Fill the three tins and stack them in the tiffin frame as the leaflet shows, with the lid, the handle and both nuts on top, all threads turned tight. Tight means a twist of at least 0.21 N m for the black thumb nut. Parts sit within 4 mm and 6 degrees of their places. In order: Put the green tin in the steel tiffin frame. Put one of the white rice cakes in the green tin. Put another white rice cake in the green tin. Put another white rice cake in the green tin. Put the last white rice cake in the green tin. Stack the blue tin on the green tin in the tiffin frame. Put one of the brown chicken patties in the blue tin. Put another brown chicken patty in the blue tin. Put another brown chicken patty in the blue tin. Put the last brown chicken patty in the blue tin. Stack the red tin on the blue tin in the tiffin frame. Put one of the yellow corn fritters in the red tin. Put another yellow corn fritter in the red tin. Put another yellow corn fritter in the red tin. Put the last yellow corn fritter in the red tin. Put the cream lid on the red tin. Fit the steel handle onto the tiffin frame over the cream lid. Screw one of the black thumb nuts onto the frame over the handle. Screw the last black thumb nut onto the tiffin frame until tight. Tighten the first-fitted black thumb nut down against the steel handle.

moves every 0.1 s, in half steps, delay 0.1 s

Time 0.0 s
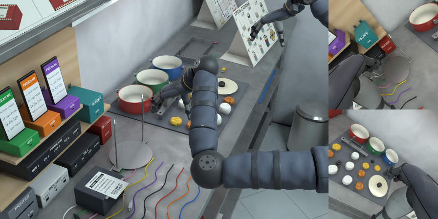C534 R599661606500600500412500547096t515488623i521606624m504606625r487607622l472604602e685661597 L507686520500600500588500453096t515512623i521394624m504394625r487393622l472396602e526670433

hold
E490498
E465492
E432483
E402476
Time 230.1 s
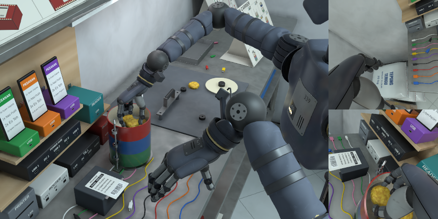C534 R472703524506597475403500477026t515518624i515574626m506543569r490541562l478539556e548634596 L506651401500600500600500507096t515512623i521394624m504394625r487393622l472396602e569646345

R501534501
R500524500t501503500
R500512500t500501500i500499500
Rt500499500i500501500
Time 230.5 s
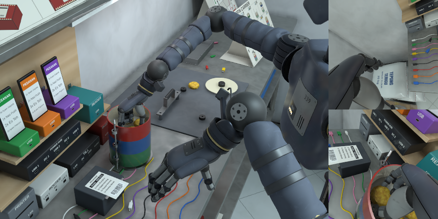C534 R472709524506597475403500477026t515518625i515574626m506543569r490541562l478539556e547636596 L506651401500600500600500507096t515512623i521394624m504394625r487393622l472396602e569646345

Rt500498500i500503500
Rt500497500i500504500
Rt500496500i500504500
Rt500492500i500508500m500500502r500500502l500500502
Rt500495500m500500504r500499503
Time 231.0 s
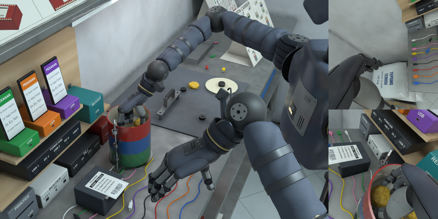C534 R472709524506597475403500477034t515512625i515581626m506543570r490541562l478539557e547636596 L506651401500600500600500507096t515512623i521394624m504394625r487393622l472396602e569646346

Rt500497500
Rm500500503r500500502l501500502
Rr500500502
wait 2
R500490500
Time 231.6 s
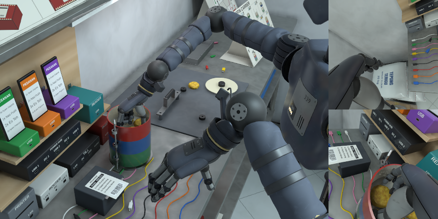C534 R472709524506597475403500477040t515509625i515585626m506543574r490540566l479539559e547636596 L506651401500600500600500507096t515512623i521394624m504394625r487393622l472396602e569646346

R500480500
R500468500
R501458499i500499500
R501438499
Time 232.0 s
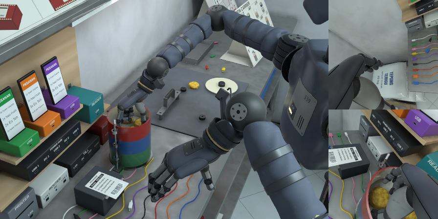C534 R472703524506597475403500478040t515509625i515585626m506543574r490540566l479539560e548634596 L506651401500600500600500507096t515512623i521394624m504394625r487393622l472396602e569646346

R501418501t500501500i500501500e511470506
R504404507500502500500t500503500i500499500m500500498r500500498l500500499e516464507
R510402516499504499500t500502500m500501500r500500499l500500499e524468513
R521416541499508499500t500502500m500500498r500500498l500500499
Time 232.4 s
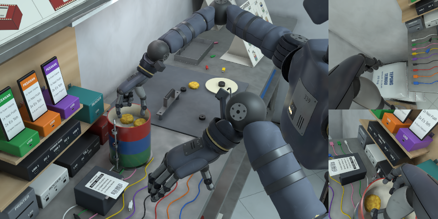C534 R472685525505597475402499479038t515511625i515584626m506543573r490540565l479539559e552628599 L506651400500600500600500507096t515512623i521394624m504394625r487393622l472396602e569646345

R534434568500514500500t500498500i500501500m500500501r500500501l500500501
R542450582499518499500
R544462589497518500500
R545470591497518500500
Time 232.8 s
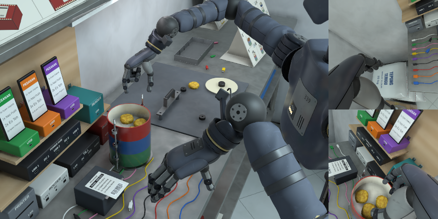C534 R480671540502596473401500490039t515510625i515584626m506543574r490540566l479539560e568629607 L506651401500600500600500507096t515512623i521394624m504394625r487393622l472396602e569646345

R546478592499520499500t500499500
R546484592499520499500
R546490595499520499500
R546498595500520500500
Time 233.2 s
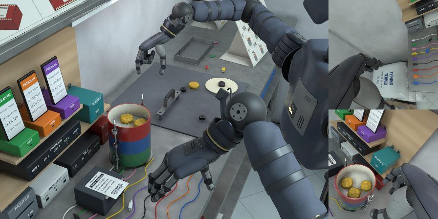C534 R490667560498596471400499505040t515509625i515585626m506543574r490540566l479539560e587636613 L506651400500600500600500507096t515512623i521394624m504394625r487393622l472396602e569646345

R546506595500520500500e578542504
R548512593499520499500e571546500
R546518592499520499500
R546524592499520499500
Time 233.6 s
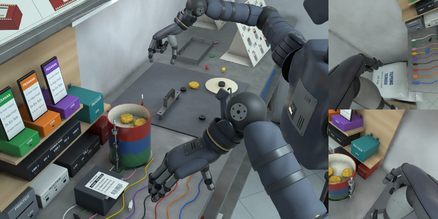C534 R500668581493595471402499520040t515509625i515585626m506543574r490540566l479539560e603646613 L506651401500600500600500507096t515512623i521394624m504394625r487393622l472396602e569646346

R545530591499520499500
R544536589499518501500
R544542586499518501500e557534483
R542544585500518500500e548530483
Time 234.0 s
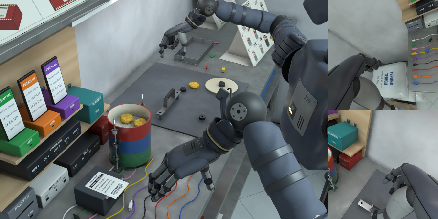C534 R510676601489595471406499534040t515509625i515585626m506543574r490540566l479539560e617653610 L506651401500600500600500507096t515512623i521394624m504394625r487393622l472396602e569646346

R541548584500518500500e545522483
R542554582500518500500e541522482
R542556579500518500500e534520483
R539560576499518501500e530518485
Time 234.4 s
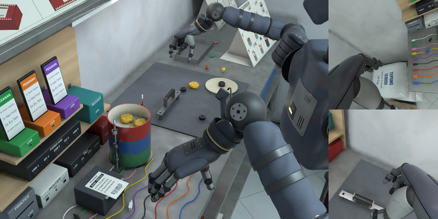C534 R519687619485595472412500547040t515509625i515585626m506543574r490540566l479539560e626658606 L506651401500600500600500507096t515512623i521394624m504394625r487393622l472396602e569646345

R538564575499516501500e523518486
R538564575500516500500e517516489
R537566574500516500500e513516490
R535568569500516500500e506518492
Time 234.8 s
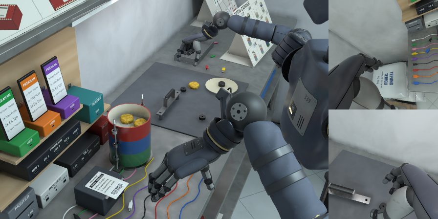C534 R527701636481594473418500557040t515509625i515585626m506543574r490540566l479539560e630662604 L506651401500600500600500507096t515512623i521394624m504394625r487393622l472396602e569646346

R534568565500516500500e501518493
R530560558500514500500
R524550547500510500500
R518542538500508500500
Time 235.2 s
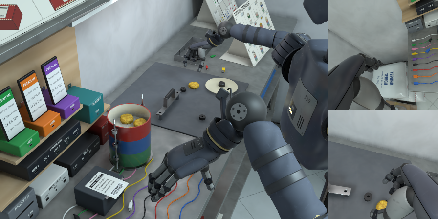C534 R534715649478594474425500566040t515509625i515585626m506543574r490540566l479539560e630665603 L506651401500600500600500507096t515512623i521394624m504394625r487393622l472396602e569646346

R515534530500508500500
R508518517
hold
hold
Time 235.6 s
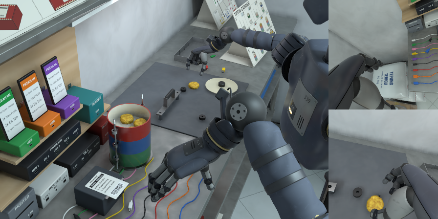C534 R537721655477594474427501569040t515509625i515585626m506543574r490540566l479539560e629666603 L506651401500600500600500507096t515512623i521394624m504394625r487393622l472396602e569646346

hold
hold
R500510500
R500522500
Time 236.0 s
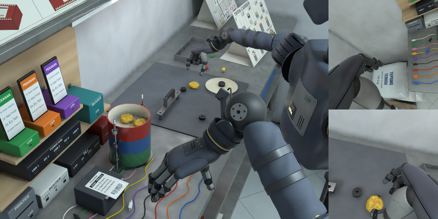C534 R536721655477594475427500569040t515509625i515585626m506543574r490540566l479539560e629667603 L506651401500600500600500507096t515512623i521394624m504394625r487393622l472396602e569646346

R500542500501500501500
R500558500t500503500i500498500
R501564499e487532490
R500556500t500499500i500502500
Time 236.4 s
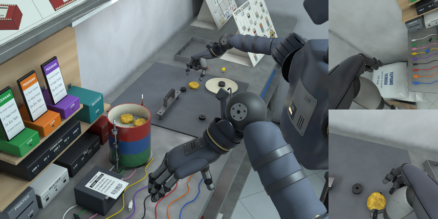C534 R536731655476594475427500569038t515510625i515584626m506543574r490540566l479539560e627671601 L506651401500600500600500507096t515512623i521394624m504394625r487393622l472396602e569646345

R500542500t500503500i500498500m500500499r500500499l500500499
R500526500t500501500m500500501r499500500l501500500
R501512499t500502500i500498500m500500499r500500499l500500499
R501504499t500502500i500498500m500500498r500500498l500500498
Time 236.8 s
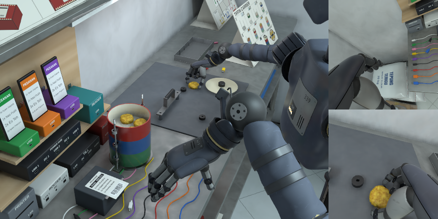C534 R536739655476594475427500569036t515512625i515582626m506543574r490540566l479539559e625674601 L506651401500600500600500507096t515512623i521394624m504394625r487393622l472396602e569646345

Rt500503500m500500497r500500497
Ri500497500m500500497l500500498
Rt500502500r500501498
Rt500502499i500496499m500500498
Rl501501499
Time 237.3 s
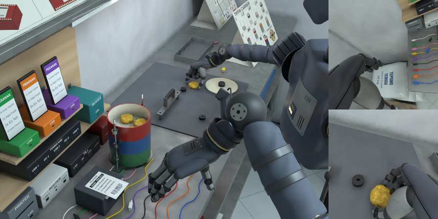C534 R536739654476594475427499569033t515515625i515582626m506544570r490541562l478539557e625674601 L506651400500600500600500507096t515512623i521394624m504394625r487393622l472396602e569646345

Rt500503500i500496500
Ri500496500
Rt500502500i500496500
Rt500502500i500495500
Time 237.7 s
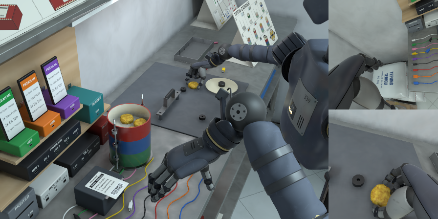C534 R536739654476594475427500569029t515517624i515580626m506543569r490541562l479540556e625675601 L506651400500600500600500507096t515512623i521394624m504394625r487393622l472396602e569646345

Rt500502500
R501496501t500502500
R501490501
R501480501t500502500i500495500
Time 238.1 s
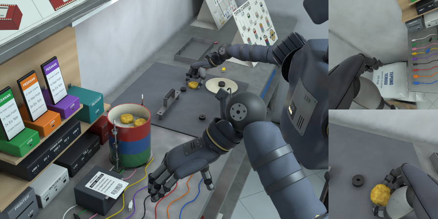C534 R536739654476594475427500569028t515518624i515579626m506543569r490541562l479540556e625674601 L506651401500600500600500507096t515512623i521394624m504394625r487393622l472396602e569646345

R500470500t500503499i500495499
R499466499t500504499
R499466499
R499468499
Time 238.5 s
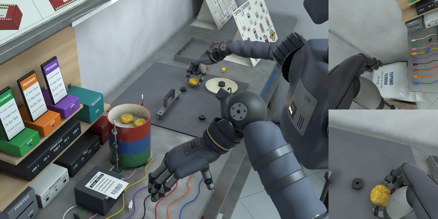C534 R537733655476594475427500569027t515518624i515577625m506543569r490541562l479540556e627671602 L506651401500600500600500507096t515512623i521394624m504394625r487393622l472396602e569646345

R500474500
R500484500
hold
hold
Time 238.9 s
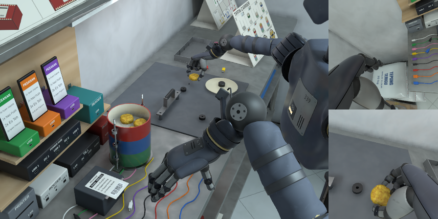C534 R536728654476594475427500569026t515519624i515577625m506543569r490541562l479540556e628669602 L506651401500600500600500507096t515512623i521394624m504394625r487393622l472396602e569646345

hold
R500486500
R496472496
R480452486500502500500
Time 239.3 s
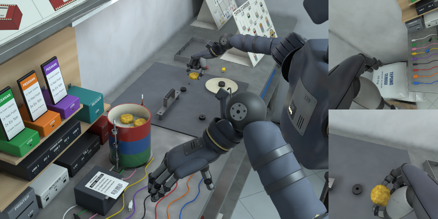C534 R536725654476594475427500569026t515519624i515577625m506543569r490541562l479540556e628668602 L506651401500600500600500507096t515512623i521394624m504394625r487393622l472396602e569646345

R463440474500504500500e499478510
R445440459500506500500e490478513
R432446449500510500500e477478517
R424450443500510500500
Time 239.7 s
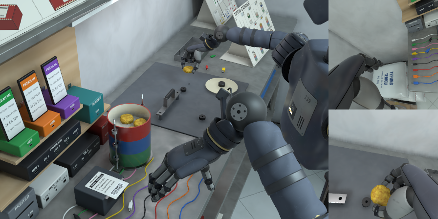C534 R525713646475594477431499572026t515519624i515576625m506543569r490541562l479540556e626663605 L506651401500600500600500507096t515512623i521394624m504394625r487393622l472396602e569646346

R427452440499510501500
R429454438497510500500
R429454435500510500500e450480518
R431458431500510500500e446480517
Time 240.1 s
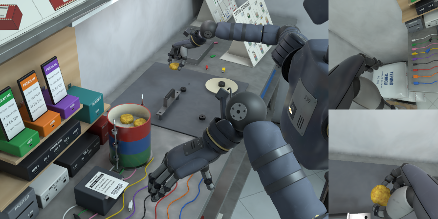C534 R509702633473594479437500577026t515519624i515576625m506543569r490541562l479540556e617657609 L506651401500600500600500507096t515512623i521394624m504394625r487393622l472396602e569646346

R432458429500512500500e443474517
R437460428500512500500e438462517
R438462426500512500500e433448515
R439464422497510500500e424440511
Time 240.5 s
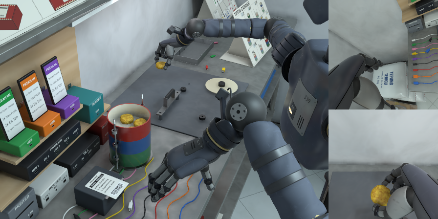C534 R494694617471594481444499583026t515519624i515576625m506543569r490541562l479540556e603649613 L506651401500600500600500507096t515512623i521394624m504394625r487393622l472396602e569646346

R441466418497510500500e421442505
R445470414500512500500
R448470411500512500500
R451474411500512500500
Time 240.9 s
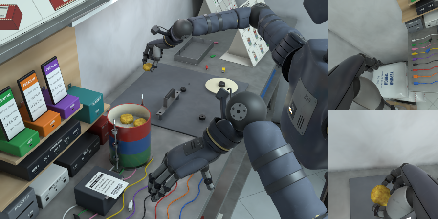C534 R482687598470594483451500587025t515519624i515576625m506543569r490541562l479540556e585637613 L506651401500600500600500507096t515512623i521394624m504394625r487393622l472396602e569646345

R452476409500512500500
R456478408500512500500
R459480405499512499500
R462484402499512499500
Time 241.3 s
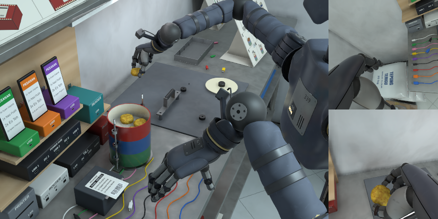C534 R472682578468594486460500591025t515519624i515576625m506543569r490541562l479540556e565627606 L506651401500600500600500507096t515512623i521394624m504394625r487393622l472396602e569646345

R465486399500510500500
R468488400500510500500e415468438
R471490400500512500500e420468430
R475492398500512500500e424476426
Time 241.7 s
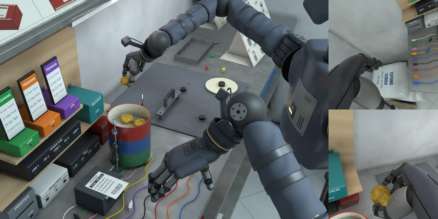C534 R465680556467594489468500595025t515519624i515576625m506543569r490541562l479540556e546620592 L506651401500600500600500507096t515512623i521394624m504394625r487393622l472396602e569646346

R479496400500510500500e429484423
R482496411500510500500
R487498425500508500500
R492500441499506501500
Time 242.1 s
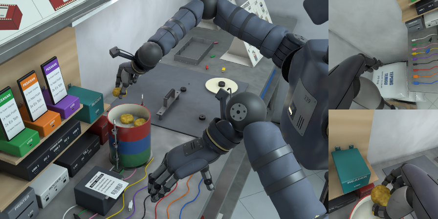C534 R461679536467594492475500597025t515519624i515576625m506543569r490541562l479540556e533618577 L506651400500600500600500507096t515512623i521394624m504394625r487393622l472396602e569646346

R494502458500504500500
R497500477499502499500
hold
hold
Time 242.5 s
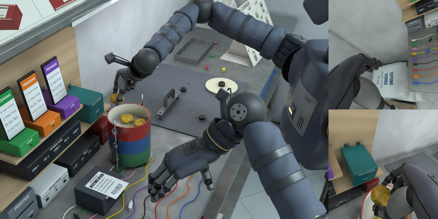C534 R460679530467594492477500597025t515519624i515576625m506543569r490541562l479540556e529618572 L506651400500600500600500507096t515512623i521394624m504394625r487393622l472396602e569646346

hold
hold
R500512500
R499528499
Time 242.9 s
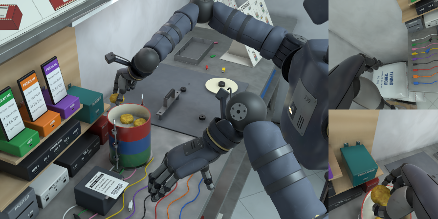C534 R460680531467594492477500597025t515519624i515576625m506543569r490541562l479540556e529619572 L506651401500600500600500507096t515512623i521394624m504394625r487393622l472396602e569646346

R499552499501502501500e489518489
R499574499e487528490
R500586500e484538487
R500586500e487540490
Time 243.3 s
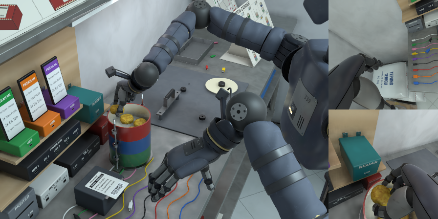C534 R460695530466594493478500598025t515519624i515576625m506543569r490541562l479540556e527625570 L506651400500600500600500507096t515512623i521394624m504394625r487393622l472396602e569646345

R500570500e489534489
R500550500
R501532499
R503522500i500498500
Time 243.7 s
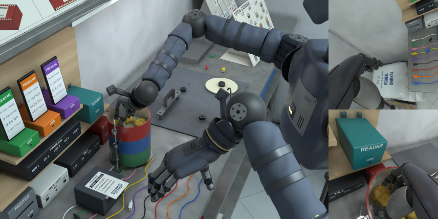C534 R459707530466594493478500598025t515519624i515576625m506543569r490541562l479540556e525631568 L506651401500600500600500507096t515512623i521394624m504394625r487393622l472396602e569646345

R501512501t500501500i500499500
Rt500499500i500501500
Rt500498500i500502500
Rt500496500i500504500
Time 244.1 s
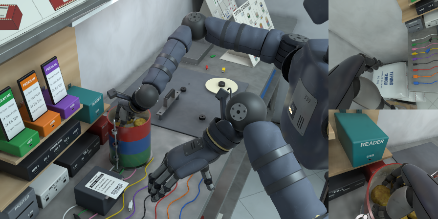C534 R460709530466594493478500598027t515518624i515577625m506543569r490541562l479540556e525632568 L506651401500600500600500507096t515512623i521394624m504394625r487393622l472396602e569646345

Rt500495500i500505500
Rt500493500i500505500m500500502r500500502l500500502
Ri500504500m500500504
Rm500500504
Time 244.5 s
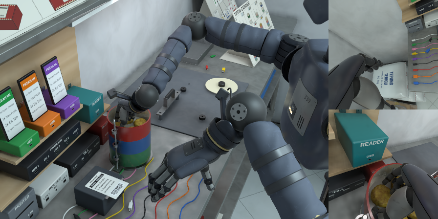C534 R460709530466594493478500598037t515511624i515583625m506543571r490541563l479540557e525632568 L506651400500600500600500507096t515512623i521394624m504394625r487393622l472396602e569646345

Rt500498500r500500502l500499501
hold
Rm500500501r500499501l500499501
Rr500499501l500500501
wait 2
R500490500
R500480500
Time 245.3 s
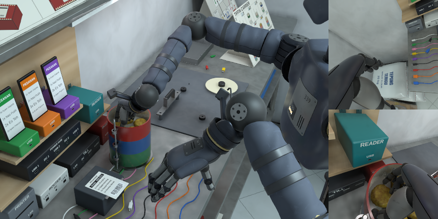C534 R460709530466594493478500598039t515509624i515584625m506543574r490540566l478539559e525631568 L506651401500600500600500507096t515512623i521394624m504394625r487393622l472396602e569646345

R500470500
R500460500
R500438500
R500418500e513456510
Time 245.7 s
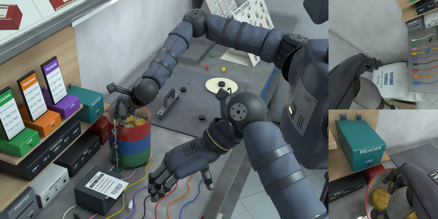C534 R459701530466594493478500598039t515509624i515584625m506543574r490540566l478539559e526627570 L506651401500600500600500507096t515512623i521394624m504394625r487393622l472396602e569646345

R500410500e514452509
R501416499e513458504
R501438499
R500462500
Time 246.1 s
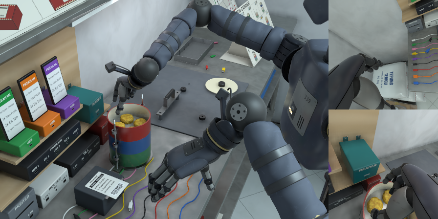C534 R460682530466594492478500598039t515509624i515584625m506543574r490540566l478539559e529619571 L507651400500600500600500507096t515512623i521394624m504394625r487393622l472396602e569646346

R499484501
hold
hold
hold
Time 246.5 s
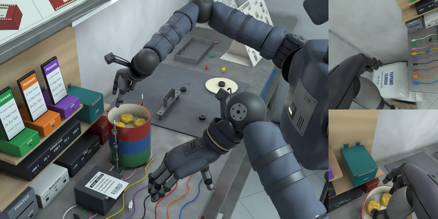C534 R459679530466594493478500598039t515509624i515584625m506543574r490540566l478539559e529618571 L506651401500600500600500507096t515512623i521394624m504394625r487393622l472396602e569646346

R507498516501500499500t500505500i500495500
R513498535500502497500
R520500554500504497500t500505500i500495500
R525500565500506497500t500504500i500496500
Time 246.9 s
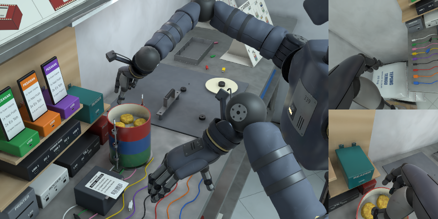C534 R462679537467594493479500598032t515514624i515579625m506543574r490540566l478539559e533618576 L506651400500600500600500507096t515512623i521394624m504394625r487393622l472396602e569646346

R534500579500506494500t500500501i500499500e542496554
R538502589501508493500t500502500i500496500m500500498r500500499l501500499
R544502592501508493500t500502500i500499500m500501500r500500501l501500500
R548506593500508494500t500504500i500497500m500500499r499500500
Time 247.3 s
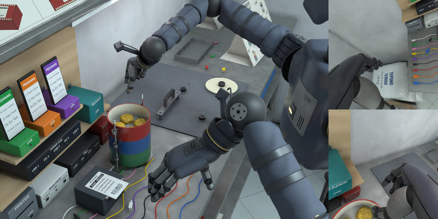C534 R470679556471596496485500599028t515516624i515576625m506544573r490540565l479539559e543619589 L506651400500600500600500507096t515512623i521394624m504394625r487393622l472396602e569646345

R549508592500508494500t500501500i500501500m500500501r500500501l500500501
R551508591501510493500e566514552
R552510589500510492500i500501500e566516547
R555512586500508492500
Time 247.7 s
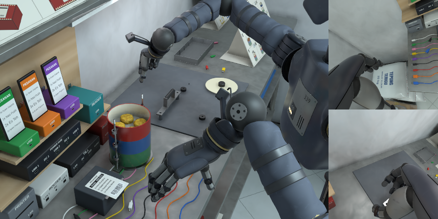C534 R482681576476597497491501600027t515518624i515576625m506544574r490540566l479539560e558623601 L506651401500600500600500507096t515512623i521394624m504394625r487393622l472396602e569646345

R558514584501508493500
R561516584501508493500
R562518582500508494500
R563518581500508494500
